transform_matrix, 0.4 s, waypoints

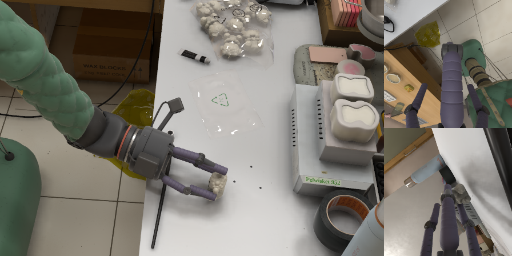R 747 -276 55, 95 -27 -16, -16 3 -99, 46. L 479 123 210, 0 0 -100, 0 -100 0, 102. Camera 668 -798 838, 3 63 -78, 100 3 7
right matrix: -0.267 -0.155 0.951 0.747 -0.963 0.027 -0.266 -0.276 0.016 -0.987 -0.157 0.055; gripper: 0.046
left matrix: 1.000 -0.001 -0.002 0.479 -0.001 -1.000 0.001 0.123 -0.002 -0.001 -1.000 0.210; gripper: 0.102

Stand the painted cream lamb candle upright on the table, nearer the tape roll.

right matrix: -0.278 -0.138 0.951 0.747 -0.961 0.038 -0.275 -0.278 0.002 -0.990 -0.144 0.042; gripper: 0.040
left matrix: 1.000 -0.001 -0.001 0.479 -0.001 -1.000 0.001 0.123 -0.001 -0.001 -1.000 0.210
